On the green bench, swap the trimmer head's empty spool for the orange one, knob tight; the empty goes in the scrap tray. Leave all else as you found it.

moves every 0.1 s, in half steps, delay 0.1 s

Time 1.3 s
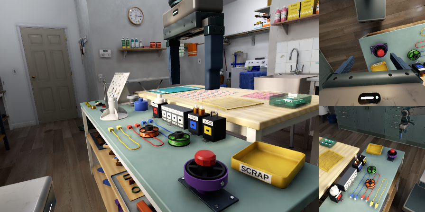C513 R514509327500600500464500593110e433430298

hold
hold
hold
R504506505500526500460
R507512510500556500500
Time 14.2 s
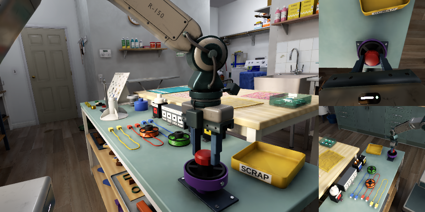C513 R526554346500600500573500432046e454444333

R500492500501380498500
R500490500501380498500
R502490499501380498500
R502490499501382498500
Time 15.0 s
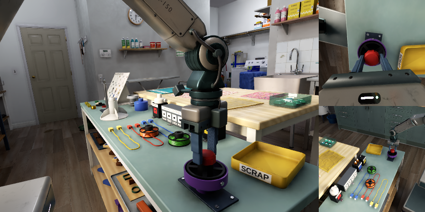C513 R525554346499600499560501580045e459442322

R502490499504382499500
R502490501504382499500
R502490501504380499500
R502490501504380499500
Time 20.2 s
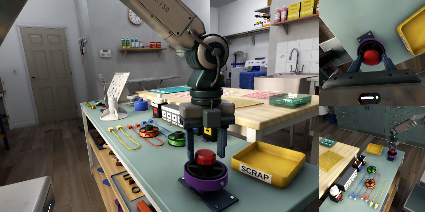C513 R526554346500600501599500489061e455443330

R499502498501620502500
R500502500499618502500
R500500500498618501500
R500500500498612501500e483520544
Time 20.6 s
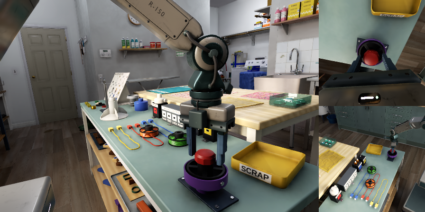C513 R526554345500600500559500419061e452446338

R500500500500572500500
R502500499500528500500
hold
R499500498500500500500
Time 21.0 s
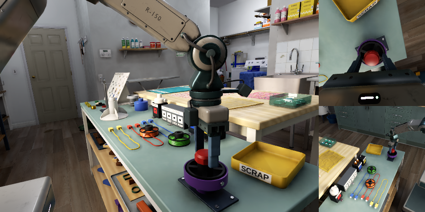C513 R526554345500600500520500402061e451448341

R498500501500500500460
R500500500500500500460
R501500498500500500460
R501500498500500500490
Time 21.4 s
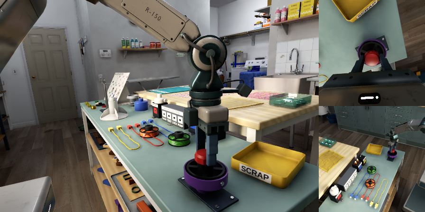C513 R526554346500600500520500402046e451448341

R501500498500492500490
R499498498500452500490
R499496498499410498500
R499496498499386498500
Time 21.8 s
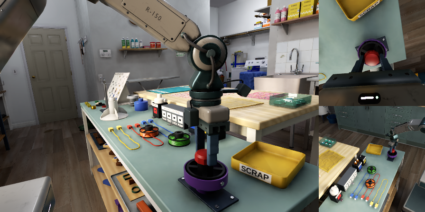C513 R526554346500600500539500408046e452446338

R499494498499380498500
R501492498499380498500
R501490498501380498500
R501490498501380498500
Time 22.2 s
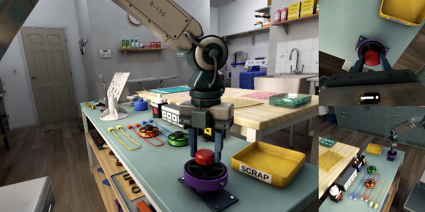C513 R525554346500600500594500466046e454444331

R501490498501378498500
R501490498501380498500
R503490497501380498500
R503490497501380498500
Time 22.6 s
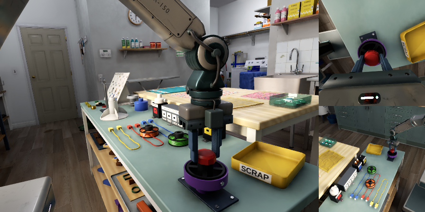C513 R525554346499600500588501548046e457442325

R503490497501380498500
R503490497501380498500
R504490499501378498500
R504490499501378498500
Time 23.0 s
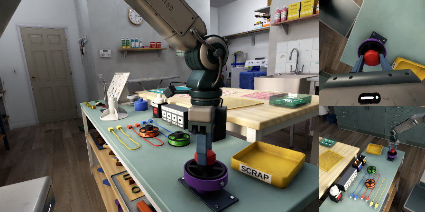C513 R525554346499600499523501597046e459441320

R504490499504380499500
R504490499504380499500
R504490501504380499500
R504490501504380499500
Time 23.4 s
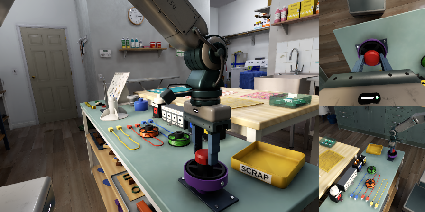C513 R525554345499600499443501582046e462441315

R504490501502380499500
R502490501502380499500
R502490501502380499500
R502490501502380501500
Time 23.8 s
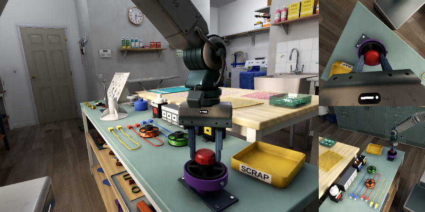C513 R525554345500600498401500513046e464441311

R502490501502380501500
R502490501501380502500
R501490502500380500500
R501490502501380502500
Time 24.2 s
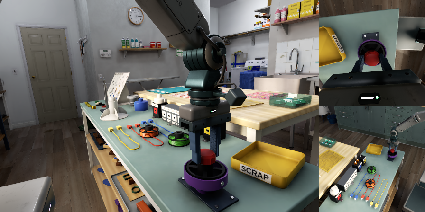C513 R526554345501600499424500435046e466441306

R501490502501380502500
R500490500500380500500
R500490500498388501500
R500490500498428501500e504500491
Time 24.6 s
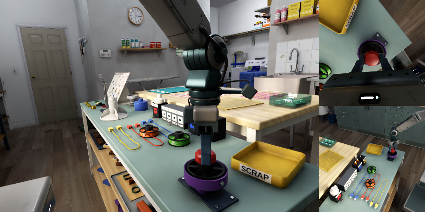C513 R526554345501600500498500400046e469442300

hold
hold
R500490500498500501500
hold
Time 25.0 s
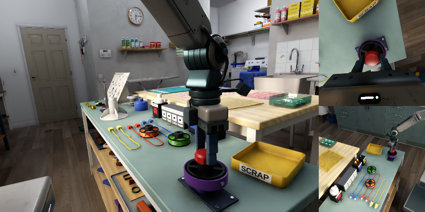C513 R526554346500600500520500402046e469442300

hold
R500490500500500500516
hold
hold
R498502499498500501500
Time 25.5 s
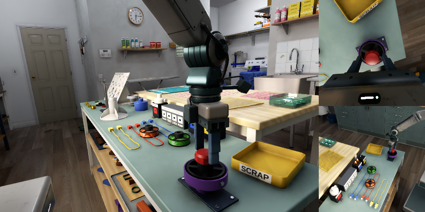C513 R526552346501600501520501402062e469442300

R498504499498508501500
R498502499500546500500
R499502498500590500500
R500500500500614500500
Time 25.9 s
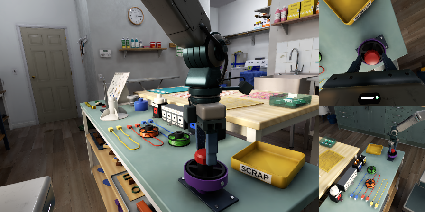C513 R526553345500600500489500401062e468442302

R500500500500618500500
R500500500500618500500
R500500500500620500500
R500500500500620500500
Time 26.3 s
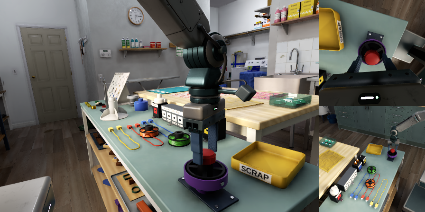C513 R526553346500600499419500441062e465441307

R500500500502620499500
R499500498502618499500
R499500498501618502500
R500500500501618502500
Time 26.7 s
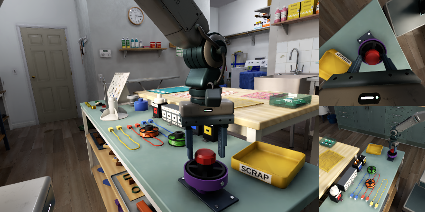C513 R526553345500600500402500521062e463441311

R500500500501620502500
R498500501500620500500
R500500500500618500500
R500500500500618500500
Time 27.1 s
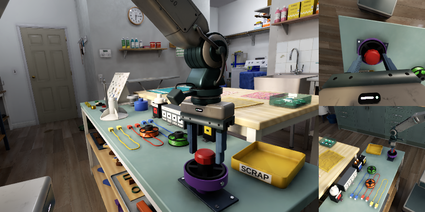C513 R526553346500600500450500587062e461441316

R500500500501618502500
R500500500501618502500
R500502500500620500500e486504531
R500502500500620500500
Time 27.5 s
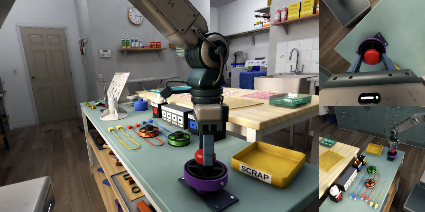C513 R526553345500600500531500595062e459441321

R498500501501618502500
R499500498501618502500
R502500499500618500500
R500502500500620500500
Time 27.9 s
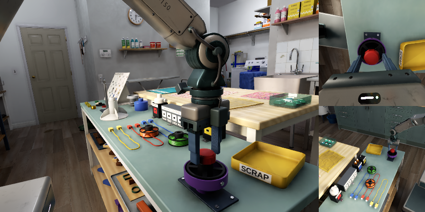C513 R526553345500600500591500541062e456442326

R500502500501620502500
R499502498501620502500
R500500500499618502500
R500500500498618501500
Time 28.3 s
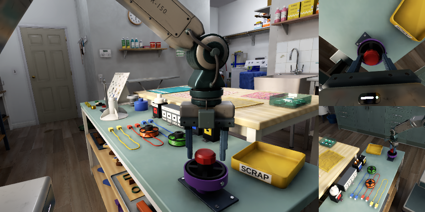C513 R526553345500600501591500459062e454444333

R502502499498618501500
R500502500500618500500
R499502498501612502500e483522550
R500500500500574500500
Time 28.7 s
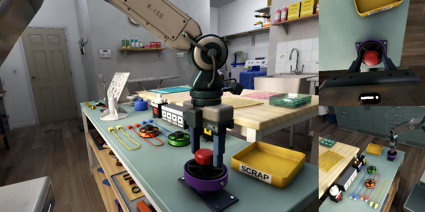C513 R526554345500600500532500405062e451447341

hold
hold
hold
R500500500500500500460
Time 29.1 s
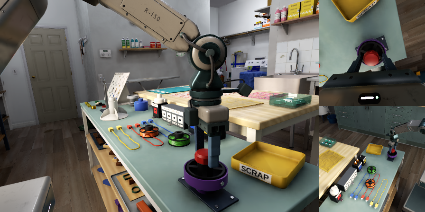C513 R526554346501600500520500402062e450448343

R500500500500500500460
R499500498500500500460
R499500496500500500490
R499500496500492500490
R499498498500452500490
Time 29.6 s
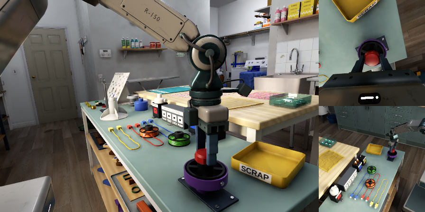C513 R526554346501600500520500402046e450448343

R499496498500410500500
R499496498500386500500
R499494498499380498500
R499492496499380498500
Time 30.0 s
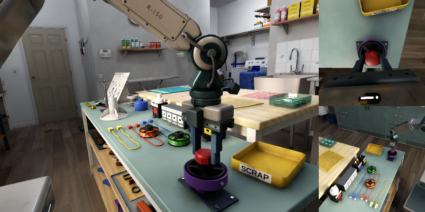C513 R526554346500600500573500431046e452445336

R501490496501380498500
R501490496501380498500
R501490496501380498500
R501490496499380498500
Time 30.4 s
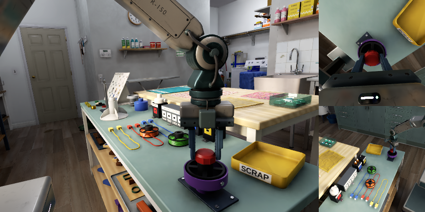C513 R525554346499600500600501508046e455443329

R503490497501380498500
R503490497501380498500
R503490497501380498500
R503490497501380498500
